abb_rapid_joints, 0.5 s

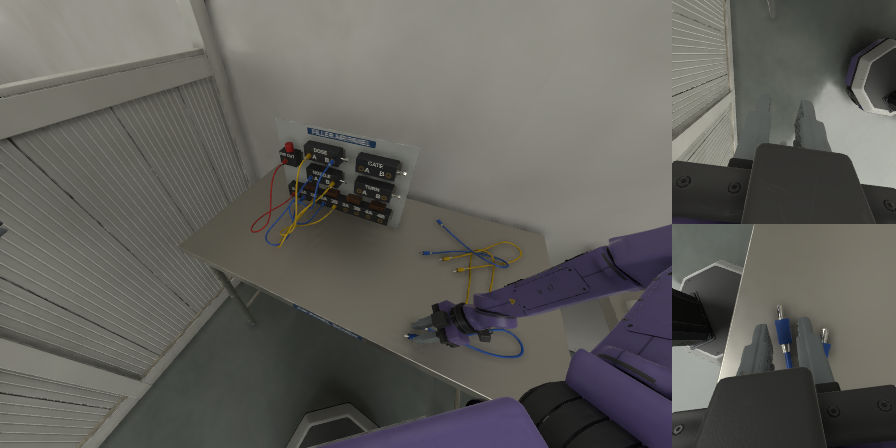R joints 146 50 -26 132 40 -20 -155, 298 -281 34, 14 57 -81, 97 -25 0, 25. L joints 135 62 53 51 -22 -120 -17, 534 566 382, 19 -20 -96, -71 -71 0, 25. Torso joints 824. Base. Head -11 46. Camera 129 -15 691, 68 -13 -72, -19 -98 0
T_ROB_R: MoveAbsJ [146.0,50.1,-26.1,131.7,40.4,-19.8,-155.4], vmax, fine, tool0;
T_ROB_R: g_MoveTo 25.1;
T_ROB_L: MoveAbsJ [135.1,62.0,52.9,51.0,-22.2,-120.2,-17.2], vmax, fine, tool0;
T_ROB_L: g_MoveTo 24.8;
Set_torso [823.7];
Set_base [0.0,0.0,0.0];
Set_head [-11.1,45.9];

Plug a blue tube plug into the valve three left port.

T_ROB_R: MoveAbsJ [142.8,54.4,-24.4,129.0,36.3,-19.5,-154.3], vmax, fine, tool0;
T_ROB_L: MoveAbsJ [135.1,62.0,52.9,51.1,-22.2,-120.1,-17.2], vmax, fine, tool0;
Set_base [-0.1,0.0,0.0];
